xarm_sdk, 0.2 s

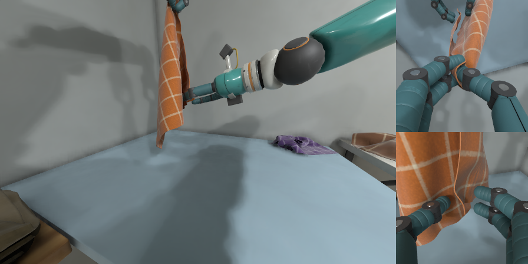R 571 -22 186, 59 77 -25, 79 -61 0, 28, tips 0 -23 146, 12 23 146, -12 22 147. L 578 15 398, 18 4 -98, -57 82 -7, 0, tips 0 -3 143, 12 -5 147, -12 -3 146. Base. Head -5 15. Camera 195 -8 189, 96 -8 -26, -9 -100 0
right.set_servo_cartesian([571.3, -22.3, 186.1, 179.9, -75.5, 52.6])
right.set_gripper_position(190)
right.move_thumb(0.0, -23.0, 145.6)
right.move_index(11.5, 22.6, 146.5)
right.move_middle(-11.5, 22.0, 146.5)
left.set_servo_cartesian([578.4, 15.0, 398.4, -175.7, 9.8, -144.6])
left.set_gripper_position(0)
left.move_thumb(0.0, -3.0, 142.9)
left.move_index(11.5, -4.8, 146.8)
left.move_middle(-11.5, -2.5, 146.4)
base.move(0.0, 0.0, 0.0)
head.move(-5.0, 15.1)

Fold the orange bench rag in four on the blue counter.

right.set_servo_cartesian([572.4, -21.4, 187.1, 179.9, -75.5, 52.6])
right.set_gripper_position(193)
right.move_thumb(0.0, -23.1, 145.2)
right.move_index(11.5, 22.2, 146.0)
right.move_middle(-11.5, 22.5, 146.1)
left.set_servo_cartesian([578.4, 15.1, 398.6, -175.7, 9.7, -144.4])
left.move_thumb(0.0, -26.1, 126.1)
left.move_index(11.5, 19.3, 132.9)
left.move_middle(-11.5, 18.4, 133.5)
